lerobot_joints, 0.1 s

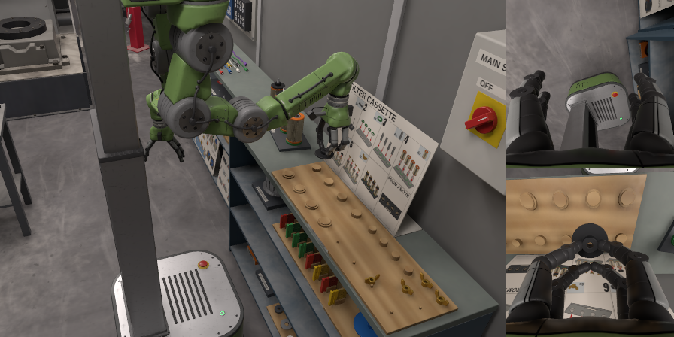R joints -7 -17 75 55 117 150 34, 485 -151 915, 0 -1 -100, 0 100 -1, 19, tips 18 -17 146, 18 18 146, -18 7 143, -18 -6 143. L joints 92 -12 -6 95 28 -92 94, 74 433 607, 0 0 -100, 93 -36 0, 126, tips 18 74 147, 18 -74 147, -18 -74 147, -18 74 147. Torso joints 711. Base. Camera -165 -1128 1622, 31 76 -57, 93 -36 3
{"right_j1.pos": -6.9, "right_j2.pos": -16.9, "right_j3.pos": 75.0, "right_j4.pos": 55.5, "right_j5.pos": 117.1, "right_j6.pos": 150.5, "right_j7.pos": 34.5, "right_grip.pos": 15, "right_thumb_x.pos": 18.4, "right_thumb_y.pos": -16.8, "right_thumb_z.pos": 146.5, "right_index_x.pos": 18.4, "right_index_y.pos": 18.3, "right_index_z.pos": 146.3, "right_middle_x.pos": -18.4, "right_middle_y.pos": 7.3, "right_middle_z.pos": 143.1, "right_ring_x.pos": -18.4, "right_ring_y.pos": -6.0, "right_ring_z.pos": 142.7, "left_j1.pos": 91.9, "left_j2.pos": -12.4, "left_j3.pos": -5.6, "left_j4.pos": 95.1, "left_j5.pos": 27.6, "left_j6.pos": -92.2, "left_j7.pos": 94.2, "left_grip.pos": 100, "left_thumb_x.pos": 18.4, "left_thumb_y.pos": 74.0, "left_thumb_z.pos": 146.6, "left_index_x.pos": 18.4, "left_index_y.pos": -74.1, "left_index_z.pos": 146.5, "left_middle_x.pos": -18.4, "left_middle_y.pos": -74.1, "left_middle_z.pos": 146.5, "left_ring_x.pos": -18.4, "left_ring_y.pos": 74.1, "left_ring_z.pos": 146.6, "t1.pos": 710.8, "forward.pos": 0.0, "left.pos": 0.0, "turn_left.pos": 0.0}

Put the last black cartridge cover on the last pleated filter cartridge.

{"right_j1.pos": -14.0, "right_j2.pos": -11.5, "right_j3.pos": 73.2, "right_j4.pos": 52.4, "right_j5.pos": 116.9, "right_j6.pos": 151.4, "right_j7.pos": 41.0, "right_grip.pos": 3, "right_thumb_x.pos": 18.4, "right_thumb_y.pos": -7.7, "right_thumb_z.pos": 143.3, "right_index_x.pos": 18.4, "right_index_y.pos": 5.5, "right_index_z.pos": 142.0, "right_middle_x.pos": -18.4, "right_middle_y.pos": 4.9, "right_middle_z.pos": 142.3, "right_ring_x.pos": -18.4, "right_ring_y.pos": -3.7, "right_ring_z.pos": 141.7, "left_j1.pos": 91.9, "left_j2.pos": -12.3, "left_j3.pos": -5.7, "left_j4.pos": 94.8, "left_j5.pos": 27.5, "left_j6.pos": -91.9, "left_j7.pos": 94.1, "left_grip.pos": 100, "left_thumb_x.pos": 18.4, "left_thumb_y.pos": 74.0, "left_thumb_z.pos": 146.6, "left_index_x.pos": 18.4, "left_index_y.pos": -74.1, "left_index_z.pos": 146.5, "left_middle_x.pos": -18.4, "left_middle_y.pos": -74.1, "left_middle_z.pos": 146.5, "left_ring_x.pos": -18.4, "left_ring_y.pos": 74.1, "left_ring_z.pos": 146.5, "t1.pos": 712.0, "forward.pos": 0.0, "left.pos": 0.1, "turn_left.pos": 0.0}
